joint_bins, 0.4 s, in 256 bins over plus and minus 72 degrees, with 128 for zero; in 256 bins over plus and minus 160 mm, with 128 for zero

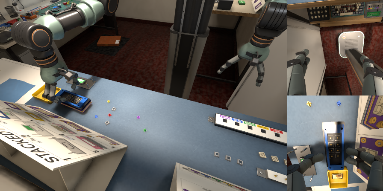R joints 18 16 75 15 -93 -2, 511 -356 63, 1 0 -100, 100 -3 1, 50, tips 0 -34 131, 12 33 132, -12 33 132. L joints -46 12 132 9 -85 90, 173 263 62, -1 -1 -100, -13 -99 1, 126, tips 0 75 145, 12 -74 147, -12 -74 147. Torso joints 902. Base. Camera 749 74 471, -61 -27 -75, -37 93 -3

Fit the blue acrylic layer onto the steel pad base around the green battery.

128 127 121 127 134 127 101 128 128 128 128 128 128 128 128 128 128 128 128 128 128 128 255 128 128 128 128 128 128 128 128 128 128 128 128 128
